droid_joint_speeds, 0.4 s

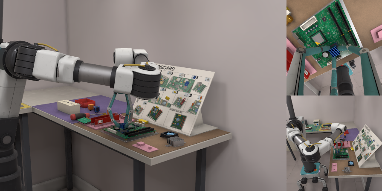R joints 81 55 -73 112 -97 97 30, 468 -190 44, 0 0 -100, -90 -44 0, 26, tips 0 -21 198, 16 9 198, -18 10 199. Torso joints 267. Base. Camera -540 -1380 510, 67 71 -21, 73 -69 0

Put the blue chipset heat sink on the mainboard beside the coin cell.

[-0.03, 0.01, -0.01, -0.01, -0.02, -0.04, -0.06, 0.93, 0.000, 0.000, 0.000, 0.000, 0.000, 0.000, 0.000, 0.000, 0.000, 0.000, 0.000, 0.000, 0.000]
